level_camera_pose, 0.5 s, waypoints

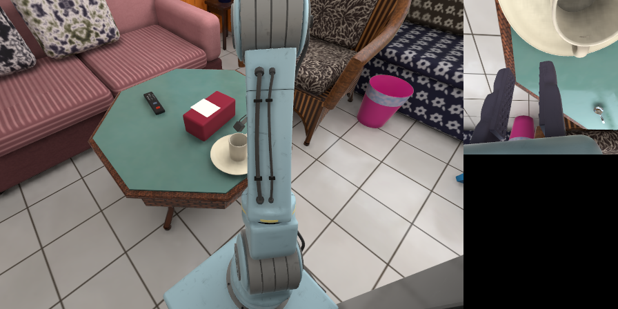R 85 550 569, 0 100 0, -85 0 53, 25. Base. Camera 1160, 0 76 65, 100 0 0
R521637392500600500415500553025 B500500500

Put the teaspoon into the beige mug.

B503462355
